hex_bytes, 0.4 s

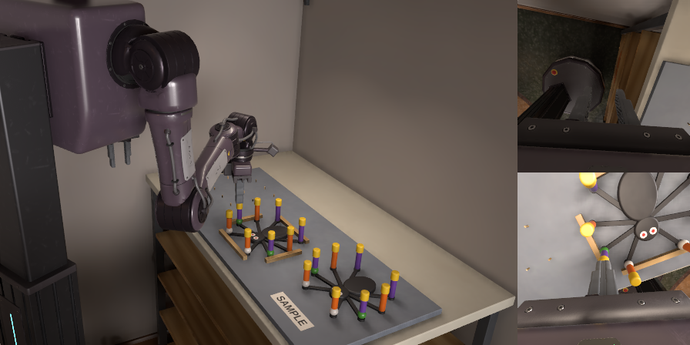R -26 646 1278, 0 100 1, 16 1 -99, 0. L -383 608 1414, 0 100 0, 84 0 54, 34. Base. Camera 745, 2 40 91, 100 -4 0

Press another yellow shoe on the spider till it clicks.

8048087CA800800800FF08027FF800800800800AFE800800800
